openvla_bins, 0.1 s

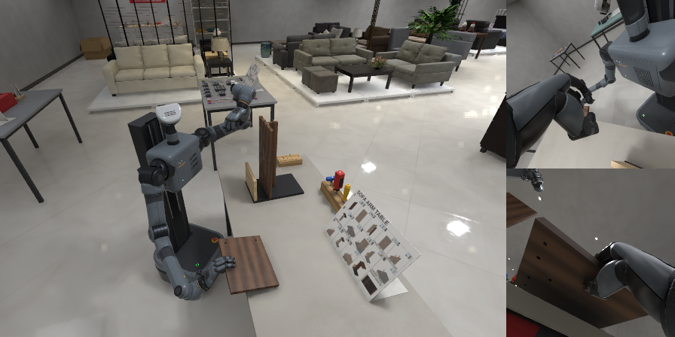R -97 434 1187, 95 -18 26, 0 -83 -56, 11, tips 17 35 123, 25 63 125, 6 62 125, -14 62 121. L -115 -198 1398, -6 87 48, 61 -35 71, 7, tips 17 -30 108, 25 -63 109, 6 -44 75, -13 -40 67. Base. Camera 1799, -1 -83 -56

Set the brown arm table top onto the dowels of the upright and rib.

128 121 124 128 128 128 0 128 128 128 128 128 128 128 128 128 128 128 128 128 128 128 128 128 128 20 128 128 128 128 128 128 128 128 128 128 128 128 128 128 128
